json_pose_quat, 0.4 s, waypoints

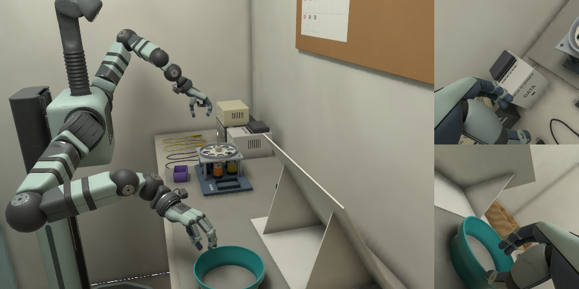R 370 -552 87, 31 -38 -87, 53 -69 49, 34, tips 13 16 104, 20 62 105, 6 63 105, -9 34 55. L 469 189 197, 1 1 -100, -100 0 -1, 45, tips 12 -10 105, 20 -68 105, 6 -68 105, -9 -34 55. Base. Camera 288 -1310 620, 15 93 -35, 98 -18 -5
{"right": {"position": [0.370, -0.552, 0.087], "rotation": [0.238, 0.915, 0.314, 0.085], "gripper": 0.034, "thumb": [0.013, 0.016, 0.104], "index": [0.020, 0.062, 0.105], "middle": [0.006, 0.063, 0.105], "ring": [-0.009, 0.034, 0.055]}, "left": {"position": [0.469, 0.189, 0.197], "rotation": [0.006, -0.707, 0.707, -0.001], "gripper": 0.045, "thumb": [0.012, -0.010, 0.105], "index": [0.020, -0.068, 0.105], "middle": [0.006, -0.068, 0.105], "ring": [-0.009, -0.034, 0.055]}, "base": [0.000, 0.000, 0.000]}

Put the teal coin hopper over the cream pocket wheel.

{"right": {"position": [0.368, -0.554, 0.086], "rotation": [0.247, 0.914, 0.310, 0.085]}, "left": {"position": [0.469, 0.189, 0.196], "rotation": [0.005, -0.708, 0.707, -0.001], "thumb": [0.012, -0.011, 0.105]}}
